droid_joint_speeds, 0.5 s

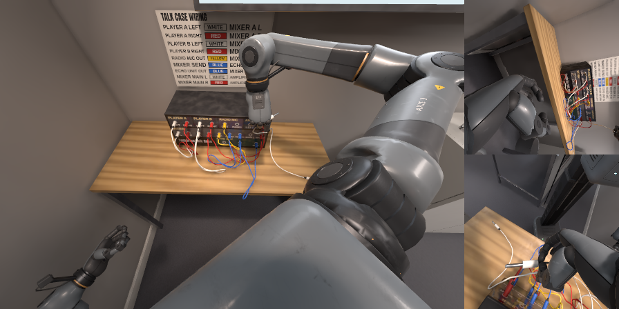R joints 30 99 -28 108 -74 100 63, 397 -380 1078, 26 -39 -89, -73 52 -44, 0, tips 16 37 108, 24 52 109, 6 45 63, -14 43 56. L joints -1 53 -47 76 -9 54 158, 424 200 825, -11 -98 19, -85 19 49, 12, tips 17 -26 108, 26 -66 109, 6 -44 75, -13 -40 67. Torso joints 696. Base. Head -35 52. Camera 112 -44 1443, 50 -36 -79, -58 -82 0

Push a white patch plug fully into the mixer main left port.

[-0.13, -0.13, -0.10, 0.26, -0.38, -0.25, -0.64, 1.00, 0.000, 0.000, 0.000, 0.000, 0.000, 0.000, 0.000, 0.000, 0.000, 0.000, 0.000, 0.000, 0.00, 0.00, 0.00, 0.00, 0.00, 0.00, 0.00, 0.87, 0.000, 0.000, 0.000, 0.000, 0.000, 0.000, 0.000, 0.000, 0.000, 0.000, 0.000, 0.000, 0.000, 0.000, 0.000, 0.000, 0.00, 0.00]
